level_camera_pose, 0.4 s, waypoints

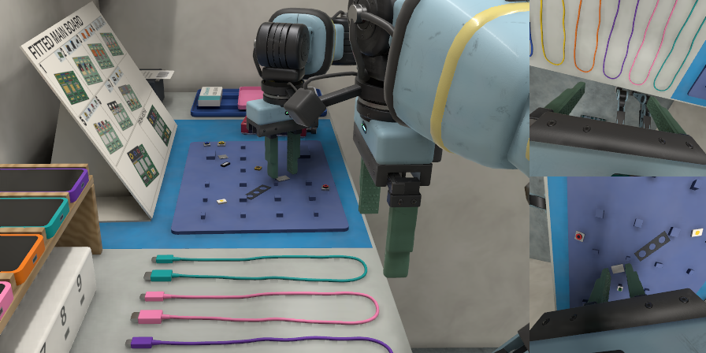R 30 398 916, 1 100 1, -89 1 -46, 27. L 114 284 501, 0 100 0, -4 0 100, 110. Base. Camera 426, 0 41 91, 100 0 0
R508600479501600501411501454027 L528571375500600500496500600110 B500500500

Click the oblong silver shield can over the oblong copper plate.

R507602479501600501411501454027
